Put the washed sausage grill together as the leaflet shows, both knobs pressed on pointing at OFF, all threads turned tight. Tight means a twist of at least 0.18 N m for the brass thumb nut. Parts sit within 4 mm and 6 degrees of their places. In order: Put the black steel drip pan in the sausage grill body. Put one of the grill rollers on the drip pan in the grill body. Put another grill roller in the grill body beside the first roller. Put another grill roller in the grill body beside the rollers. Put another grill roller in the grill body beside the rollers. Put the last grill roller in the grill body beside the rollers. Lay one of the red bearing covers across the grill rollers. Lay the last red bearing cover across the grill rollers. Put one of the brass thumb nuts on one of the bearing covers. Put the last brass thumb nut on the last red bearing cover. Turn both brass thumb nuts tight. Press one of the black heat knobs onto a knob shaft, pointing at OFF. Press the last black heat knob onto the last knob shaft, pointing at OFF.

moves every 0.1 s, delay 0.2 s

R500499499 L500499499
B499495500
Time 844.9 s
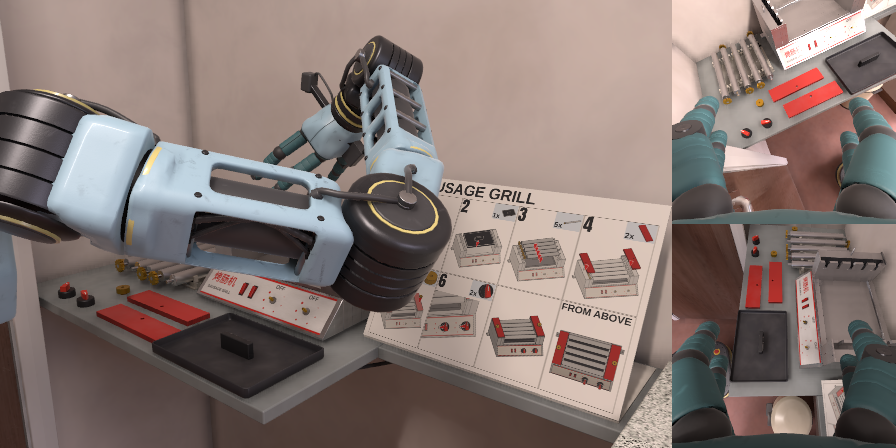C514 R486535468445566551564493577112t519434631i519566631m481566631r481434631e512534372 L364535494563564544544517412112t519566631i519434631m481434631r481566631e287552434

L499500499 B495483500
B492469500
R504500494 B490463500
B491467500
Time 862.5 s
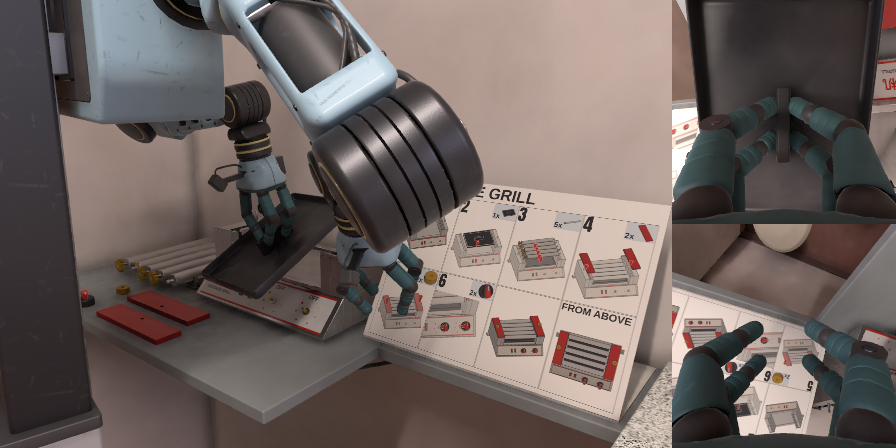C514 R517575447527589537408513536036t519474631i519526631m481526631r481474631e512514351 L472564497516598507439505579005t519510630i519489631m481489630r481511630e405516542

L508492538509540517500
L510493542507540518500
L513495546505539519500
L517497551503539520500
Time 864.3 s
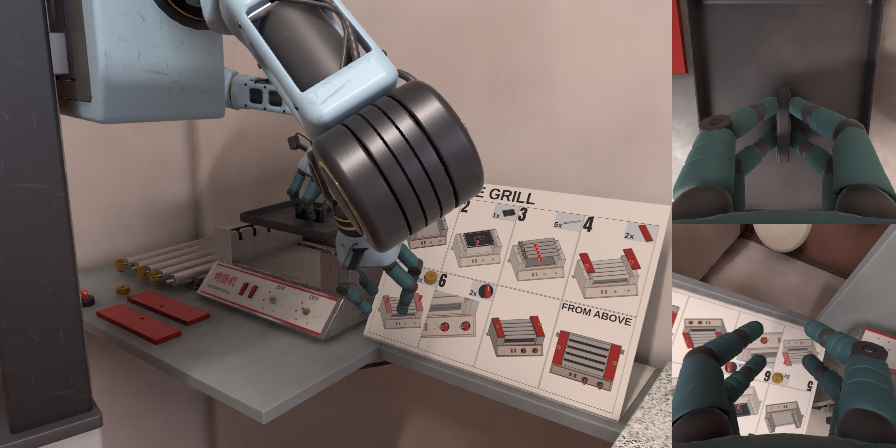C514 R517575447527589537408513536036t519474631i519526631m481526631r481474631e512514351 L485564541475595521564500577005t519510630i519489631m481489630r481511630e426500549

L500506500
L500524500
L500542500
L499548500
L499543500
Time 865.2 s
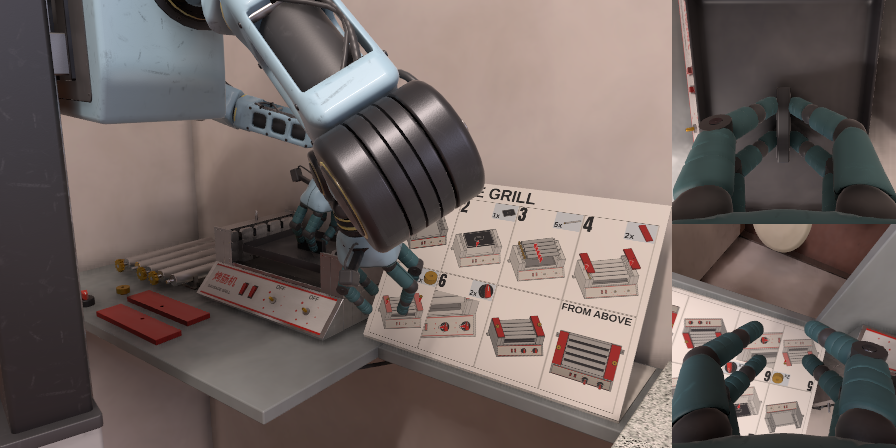C514 R517575447527589537408513536036t519474631i519526631m481526631r481474631e512514351 L486582541475595521564500577005t519510630i519489631m481489630r481511630e428507545

L499508499
hold
hold
hold
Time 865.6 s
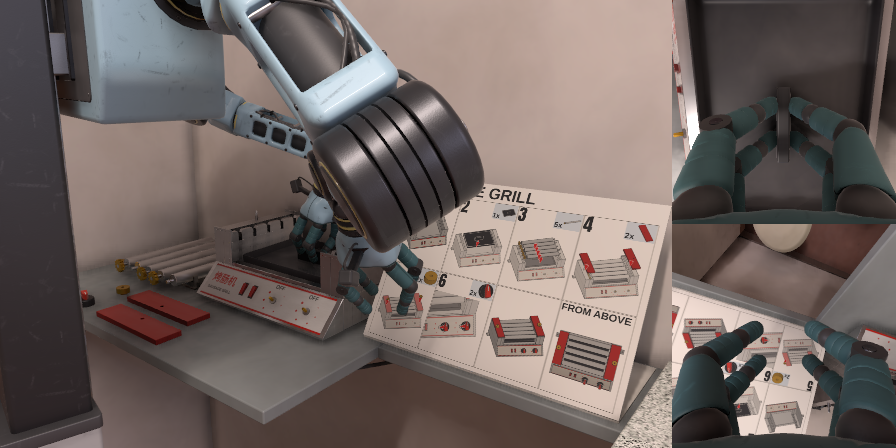C514 R517575447527589537408513536036t519474631i519526631m481526631r481474631e512514351 L486587541475595521564500577005t519510630i519489631m481489630r481511630e429508544

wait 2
L499500500t500489495i500519490m500519490r500482491
Lt500501500i500501500m500501500r500501500
Lt500502500i500498500m500498500r500502500
Lt500504500i500496500m500496500r500504500
Lt500505500i500494500m500494500r500505500
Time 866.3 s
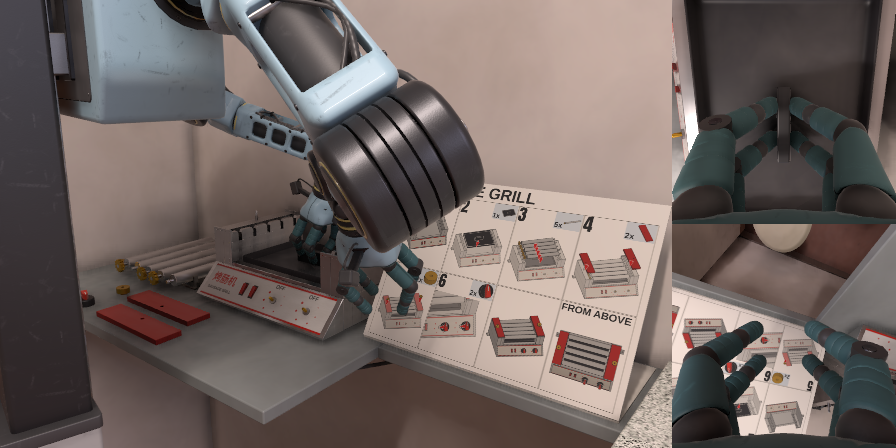C514 R517575447527589537408513536036t519474631i519526631m481526631r481474631e512514351 L486587541475595521564500577007t519511630i519488631m481488631r481511631e429509544

Lt500506500i500494500m500493500r500506500
Li500496500m500496500r500504500
hold
L500491498
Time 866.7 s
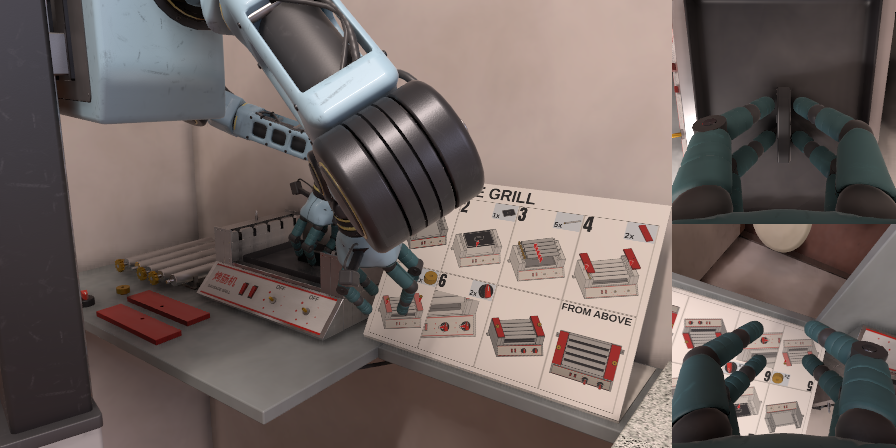C514 R517575447527589537408513536036t519474631i519526631m481526631r481474631e512514351 L486587541475595521564499577018t519517631i519483631m481483631r481517631e429509544

L502476497
L504464496500499500500t500504500i500496500m500496500r500504500
L503459495500496499500
L497457498500488497500
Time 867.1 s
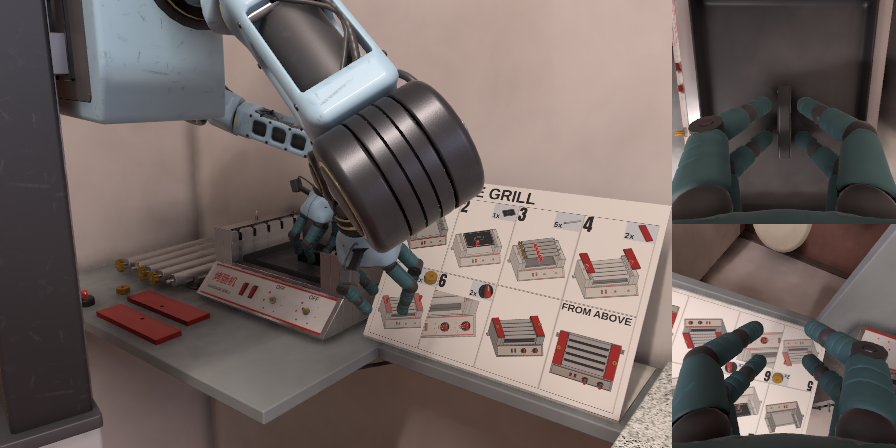C514 R517575447527589537408513536036t519474631i519526631m481526631r481474631e512514351 L486585541476595521564499577022t519519631i519481631m481481631r481519631e428508544

L487454503500477495500e482483515
L475452512500468492500
L464451522502462489500
L455454532504460485500
